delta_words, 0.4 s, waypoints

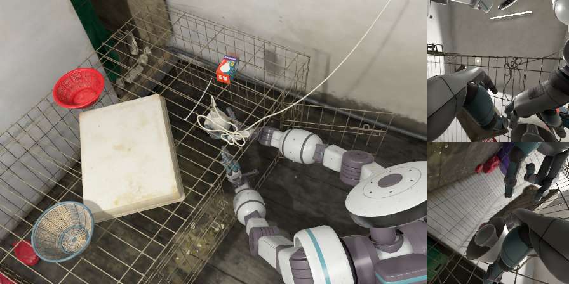R -140 1505 1096, -65 -36 67, -72 0 -70, 119, tips 21 -13 152, 30 129 154, 6 130 154. L -122 1570 955, -40 -65 64, 0 70 71, 46, tips 22 -12 154, 22 -102 155, 8 -55 93. Camera 1975, -9 84 54, 99 11 0

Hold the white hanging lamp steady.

R left 4 up 1 away 2 tipaway 0 close 1t500500500i500500500m500500500 L right 0t500500500i500500500m501500500
